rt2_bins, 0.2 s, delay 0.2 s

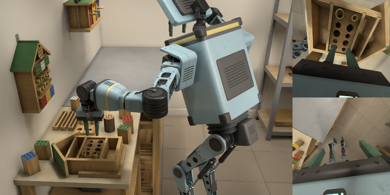R 399 -165 1175, 0 0 -100, 0 -100 0, 110. L 170 651 917, -1 0 -100, 73 69 0, 33. Base. Camera -837 1251 1665, 66 -61 -45, -68 -73 -1

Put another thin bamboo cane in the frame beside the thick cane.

0 128 128 128 128 128 128 0 160 109 128 128 128 128 179 128 128 128
